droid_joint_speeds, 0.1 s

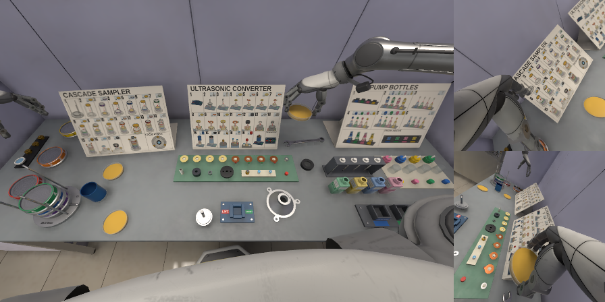R joints 69 92 -74 118 114 -43 -29, 560 -356 1073, 0 1 -100, 50 87 1, 79, tips 11 5 134, 25 99 135, 7 101 135, -11 95 132. L joints 32 67 -4 78 82 -79 -27, 652 599 1072, 0 0 -100, -88 47 0, 104, tips 9 11 132, 25 -109 136, 7 -114 134, -12 -115 130. Torso joints 795. Base. Camera 128 -14 1484, 58 -9 -81, -16 -99 0

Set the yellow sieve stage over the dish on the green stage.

[0.00, 0.00, 0.00, -0.01, 0.01, 0.00, -0.01, 0.38, 0.000, 0.000, -0.010, 0.000, 0.000, 0.000, 0.000, 0.000, 0.000, 0.000, 0.000, 0.000, 0.00, 0.00, 0.00, 0.00, 0.00, 0.00, 0.01, 0.00, 0.000, 0.000, 0.000, 0.000, 0.000, 0.000, 0.000, 0.000, 0.000, 0.000, 0.000, 0.000, 0.000, -0.061, 0.251, -0.26]
